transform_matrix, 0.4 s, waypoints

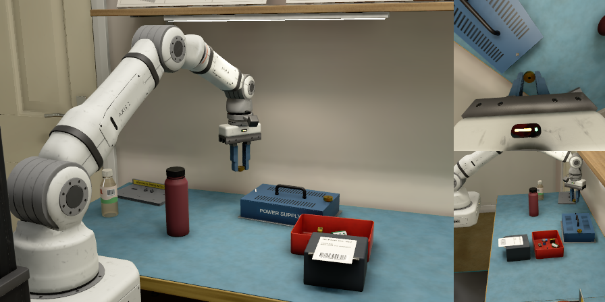R 737 -102 126, 0 0 -100, -76 65 0, 24. Base. Camera -681 -627 546, 90 36 -24, 37 -93 -2
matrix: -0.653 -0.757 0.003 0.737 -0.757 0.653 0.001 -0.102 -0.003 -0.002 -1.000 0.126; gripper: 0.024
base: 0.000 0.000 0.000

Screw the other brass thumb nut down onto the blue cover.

matrix: 0.050 -0.999 0.006 0.737 -0.999 -0.050 -0.002 -0.121 0.002 -0.005 -1.000 0.126; gripper: 0.000
